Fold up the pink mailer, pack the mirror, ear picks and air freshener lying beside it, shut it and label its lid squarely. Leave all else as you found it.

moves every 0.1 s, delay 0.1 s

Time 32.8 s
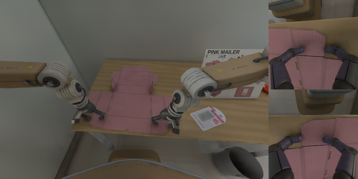C549 R540626300485599494401486510047t500466630i500529631e598532306 L449626308514599492401514507047t500534630i500471631e394537297 E500549

R496487499500500502500t500508499e502491498 L504486498500500498500t500492500
R495483500501500504500t500509498e504488497 L506482498500500497500t500491498e496489496
R492478500501500506500t500510497 L509478498500500495500t500490497e497488496
R489476500501500507500t500511496 L511477498500500493500t500488497e495490494
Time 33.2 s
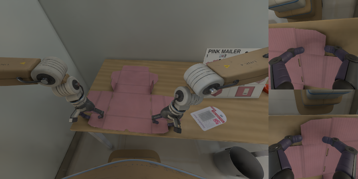C549 R540620300482598495402483510048t500465632i500529631e601527303 L450620308516598492402517507048t500535633i500471631e392532295 E500549

R491485500t500513496 L510485498t500487496
R493494500t500513496 Lt500486495
Rt500513496 L506499499499501498500t500486495
Rt500513497 Lt500486496
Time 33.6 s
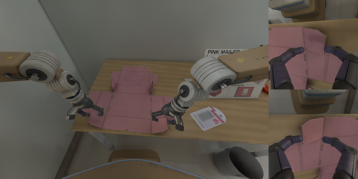C549 R538616300479598495403480510046t500467630i500529631e602525303 L451616308520598492402521507047t500534631i500471631e391531294 E500549

Lt500487497
Rt500512499 Lt500487498
Lt500488499
Lt500489500
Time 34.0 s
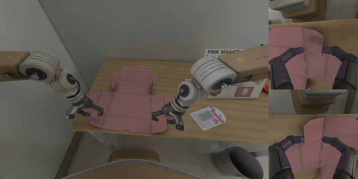C549 R538615300479598495403480510042t500471628i500529631e602524303 L451615308520598491402521507041t500529627i500471631e390531294 E500549

R494501500t500510500 Lt500490501
R494501500500500503500t500510501 L508501499t500491502
R488493500500500506500 L514493498500500494500
R479482501501500511500 L522483497499500489500t500492503
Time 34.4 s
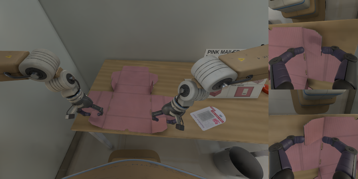C549 R538615300478597495403479511042t500471628i500529631e603524302 L451614308521597491402521506041t500528628i500471631e390530293 E500549

R471479502502500514500t500510502 L530480496499500486500
R468484502501500515500 L533485496498500485500t500496505
R467492503501501515500t500499505 L534492496498500485500t500503506
R467499503501501515500t500494505 L534500496499499485500t500507506
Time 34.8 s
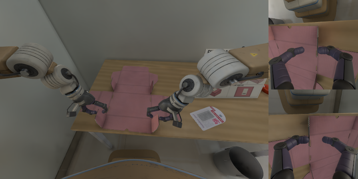C549 R528607301463593497408463511030t500483627i500529631e605524302 L462607307536593491407537505030t500517627i500471631e388530292 E500549

R468507501501500514500t500492504 L533507495499499486500t500508503
R471512501502501513500t500492502 L529512495499499487500t500507502
R476517501502501512500t500493501e499530502 L525516496499500488500t500507501
R481520501501501511500t500494500 L520520497499500490500t500505500
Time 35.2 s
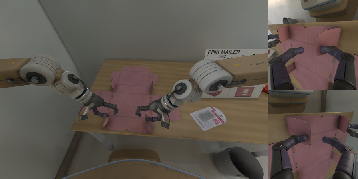C549 R513610302445584499417446511038t500475632i500529631e604535303 L476610305554583490416555503039t500526633i500471631e389539293 E500549

R486520500501501509500t500496499 L515520498500499491500t500504499
R490519500501501507500 L511519498500499492500t500502498e499517497
R495513499501500505500t500499499 L506513498t500501498e500512498
R498506499t500499500 L503506499t500501499e501506500
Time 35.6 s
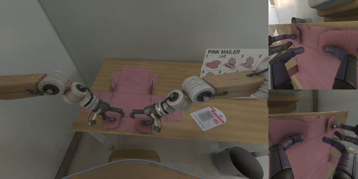C549 R506618303435576500425435512043t500470630i500529631e605547303 L483618305565575489424565502043t500530631i500471631e389548292 E500549

R498489501499500497500 L503489501500500503500
R499467504499499491500t500497501 L501467504500501509500
R510454508499499487500 L491454510502501513500t500501501
R524456512500499484500t500501500e492445498 L480456515503501515500t500500501
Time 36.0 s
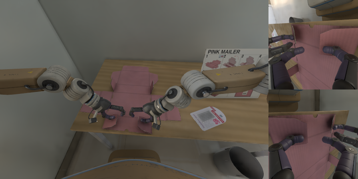C549 R507609304442582499419443511044t500469630i500529631e600533304 L483609307557582489418557503044t500531630i500471631e393537296 E500549

R538469519501499485500e504456491 L468470525503501514500t500499500
R550486525502500487500e516473487 L457486534504500512500t500498500
R556497528502500488500t500501500 L452496537504500511500
R556501525502500489500 L451501535504500511500
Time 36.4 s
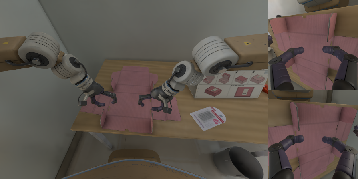C549 R522600313458591500410458509043t500470630i500529631e603521301 L470600318542591493410542506043t500531630i500471631e394527295 E500549

R555508522501500489500 L450508532504500511500e502492499
R552515517501500490500 L453515526503500510500e501496500
R549521513500500492500 L455521522502500509500
R548525512500500492500 L455525521502500508500
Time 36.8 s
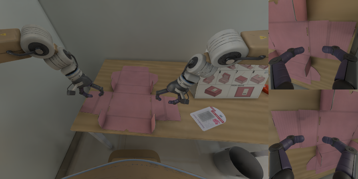C549 R548605324473596502404473508043t500470630i500529631e613522296 L446606333527596497404527508042t500530630i500471631e393525294 E500549

R546526511500500492500 L457526520501500508500
R544525510500500493500e506510498 L457526518501500508500
R529516506500500495500e501504500 L472516511
R512506502 L488506504501500503500
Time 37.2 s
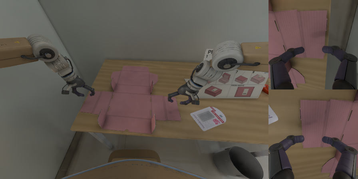C549 R566616328482598501402482508043t500470630i500529631e616525294 L429616340518598498402518509042t500530630i500471631e394529295 E500549

hold
hold
hold
hold
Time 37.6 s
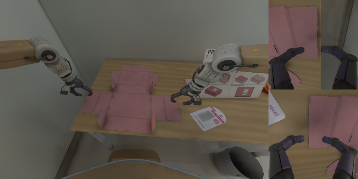C549 R569618329484599501402484508043t500470630i500529631e616525294 L426618342515599498402515509042t500530630i500471631e394529296 E500549

hold
hold
R499499499
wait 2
R498510499 L503511498
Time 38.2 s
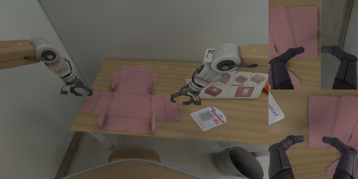C549 R569618329484599501402484508043t500470630i500529631e616525294 L426618342515599498402515509042t500530630i500471631e394529296 E500549

R495521499 L505521498
R494522499 L505521499
R495514500 L505514499
R494507499 L507507498
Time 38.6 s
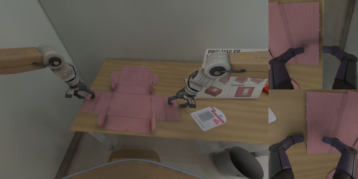C549 R566626329485599501402484508043t500470630i500529631e614530297 L428626341515599498402515509042t500530630i500471631e396534297 E500549

R492501499 L508501498
R491500500 L510501497500500499500
R492500500 L509501497
R493500500 L507501498
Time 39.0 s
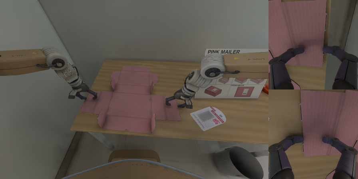C549 R564626330485599501401485509044t500469630i500529631e612531299 L431626342515599499401515508045t500532630i500471631e397535298 E500549

R495500500 L505500498
R496496500t500505501 L505497498t500495501
R495492500t500506501 L505492498t500493501
R495487499501500502500t500508500 L506487498500500498500t500492500
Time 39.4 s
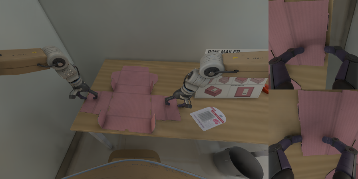C549 R563625330485599501401485509048t500465632i500529631e611530299 L432626341515599499401515508048t500535631i500471631e397534298 E500549

R494483499501500503500t500510498 L506483498500500497500t500490498
R491479499501500505500t500511497 L509479497500501495500t500489497
R488476500501500507500t500513496 L512477497500501493500t500487496e499489497
R484475501501499509500t500514495 L516476497499501491500t500486495
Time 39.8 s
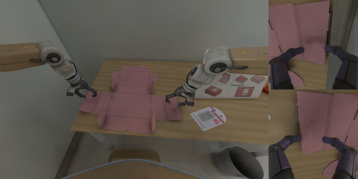C549 R561617330480598502402480509050t500463633i500529631e614527296 L433617341520598499402520508050t500537633i500471631e395530296 E500549

R481478501501499511500t500516494 L519478497499501489500t500484494
R480482501501499512500t500517494e506497495 L521483497499501489500t500483494
R481488501501499511500t500515496 L519489497499501489500t500486496
R489495501 L511495498499500493500
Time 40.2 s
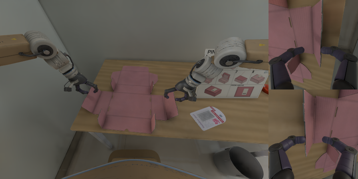C549 R555609331468595503406468508036t500476626i500529631e616525295 L440609341531595498405532509036t500523626i500471631e393528296 E500549

R496496499500501503500t500502502 L504496498t500499502
R505487494498504502500t500498503 L501489498501502502500t500502503
R508476488496508504500t500496504 L504482497503505506500t500504504
R493474479492516511500t500493503 L526485493505508507500t500507503
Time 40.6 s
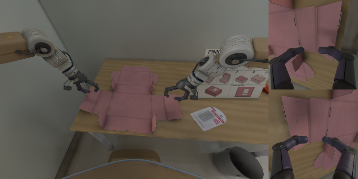C549 R555604328463593502408463515034t500479628i500529631e621523290 L442605340531595498406531512035t500522628i500471631e394525295 E500549

R474478471488524518500t500492502 L549492490506511508500t500507502
R465484469484528521500 L560496490507513508500t500506501
R464490469481527522500 L561497490507513507500
R464499470479524522500 L559498490507513507500e555490515
